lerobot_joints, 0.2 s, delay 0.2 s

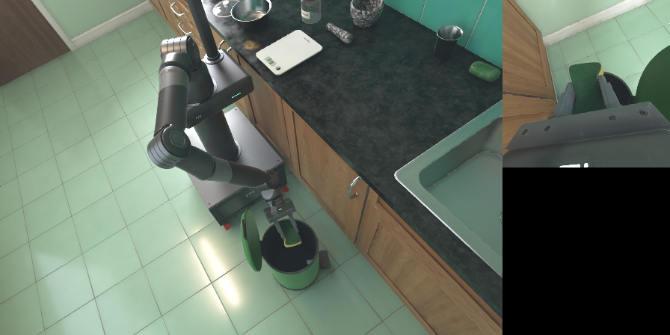R joints 32 85 37 106 15 -56 132, 669 2 534, 73 -10 -68, -14 -99 0, 45. Camera 1086 -159 1722, -53 14 -83, 51 84 -19
{"j1.pos": 31.6, "j2.pos": 84.6, "j3.pos": 36.9, "j4.pos": 106.4, "j5.pos": 14.7, "j6.pos": -55.7, "j7.pos": 132.0, "grip.pos": 41}

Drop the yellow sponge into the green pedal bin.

{"j1.pos": 29.3, "j2.pos": 97.1, "j3.pos": 33.4, "j4.pos": 93.5, "j5.pos": 7.5, "j6.pos": -54.1, "j7.pos": 134.7, "grip.pos": 40}
